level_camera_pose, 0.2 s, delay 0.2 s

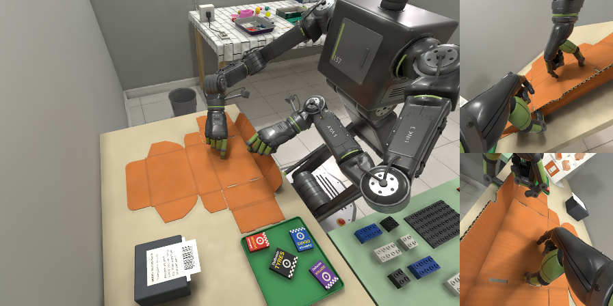R -26 619 611, -1 100 -1, 7 -1 -100, 48, tips 15 4 123, 14 90 125, 6 44 74, -10 40 66, -21 39 59. L 101 576 541, -31 94 -12, 89 33 31, 26, tips 16 -18 106, 16 -75 108, 6 -44 74, -10 -40 66, -22 -39 60. Base. Camera 1415, 0 73 69, 100 -1 0
R493655403499600499507499400048t500500500i500500500m500500500r500500500l500500500 L525644385469594488589533531026t500500500i500500500m500500500r500500500l500500500 B500500500

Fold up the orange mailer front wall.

R494659403500600500508500400045t498504500i501503500r500500501 L515643382466593488588536531024t501498500
